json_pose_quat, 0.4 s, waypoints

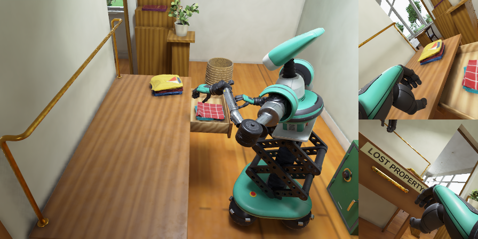R 436 -215 683, 69 39 -61, 53 31 79, 34, tips 15 22 125, 21 71 125, 4 71 126, -13 71 122, -28 74 109. L 504 233 944, 33 -7 -94, -92 19 -34, 34, tips 15 -22 124, 21 -71 125, 4 -71 125, -12 -72 122, -28 -73 109. Base. Camera -96 1396 1737, 44 -68 -59, -83 -55 2
{"right": {"position": [0.436, -0.215, 0.683], "rotation": [0.221, 0.450, 0.777, 0.380], "gripper": 0.034, "thumb": [0.015, 0.022, 0.125], "index": [0.021, 0.071, 0.125], "middle": [0.004, 0.071, 0.126], "ring": [-0.013, 0.071, 0.122], "little": [-0.028, 0.074, 0.109]}, "left": {"position": [0.504, 0.233, 0.944], "rotation": [0.107, -0.622, 0.764, -0.134], "gripper": 0.034, "thumb": [0.015, -0.022, 0.124], "index": [0.021, -0.071, 0.125], "middle": [0.004, -0.071, 0.125], "ring": [-0.012, -0.072, 0.122], "little": [-0.028, -0.073, 0.109]}, "base": [0.000, 0.000, 0.000]}

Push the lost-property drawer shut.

{"right": {"position": [0.437, -0.214, 0.679], "rotation": [0.220, 0.451, 0.778, 0.379], "thumb": [0.018, 0.024, 0.125], "index": [0.021, 0.074, 0.125], "middle": [0.004, 0.072, 0.125], "ring": [-0.012, 0.072, 0.122]}, "left": {"position": [0.503, 0.235, 0.944], "rotation": [0.109, -0.626, 0.761, -0.134], "index": [0.021, -0.071, 0.126]}}
